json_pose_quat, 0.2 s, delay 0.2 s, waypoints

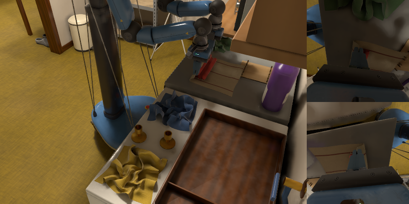R 494 -129 911, 0 0 -100, -100 0 0, 2. L 491 102 908, 0 0 -100, 100 -1 0, 2. Base. Camera 757 -1108 1610, -33 66 -67, 89 45 0
{"right": {"position": [0.494, -0.129, 0.911], "rotation": [0.001, 0.705, -0.709, 0.001], "gripper": 0.002}, "left": {"position": [0.491, 0.102, 0.908], "rotation": [0.001, 0.710, 0.704, 0.001], "gripper": 0.002}, "base": [0.000, 0.000, 0.000]}

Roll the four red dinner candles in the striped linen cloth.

{"right": {"position": [0.500, -0.129, 0.909], "rotation": [-0.001, 0.706, -0.708, 0.003], "gripper": 0.003}, "left": {"position": [0.494, 0.102, 0.909], "rotation": [0.003, 0.711, 0.703, -0.002]}}
